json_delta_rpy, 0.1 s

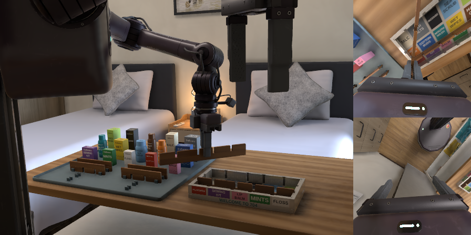R 290 -385 404, 0 0 -100, 0 100 0, 110. L 409 278 120, -3 -1 -100, 17 -99 1, 5. Base. Camera 105 -828 448, 19 96 -19, 98 -20 -4

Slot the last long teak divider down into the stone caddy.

{"left": {"position": {"x": 9.3, "y": -5.9, "z": 0.6}, "rotation": {"roll": 0.1, "pitch": -0.4, "yaw": -4.2}, "grip": 0.00}}
